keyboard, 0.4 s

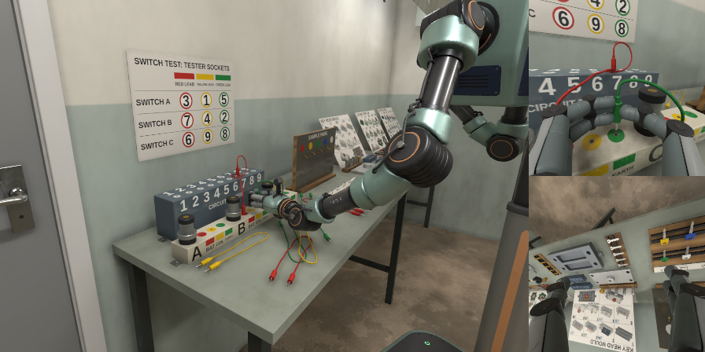R 650 197 1330, -11 89 43, -78 19 -60, 126, tips 0 -75 146, 12 74 147, -12 74 147. L -20 326 936, -55 0 84, 84 1 55, 5, tips 0 12 130, 12 -10 131, -12 -10 131. Base. Camera 420, 0 28 96, 100 -1 0

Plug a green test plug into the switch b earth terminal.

L> a2 f2 w3 x5
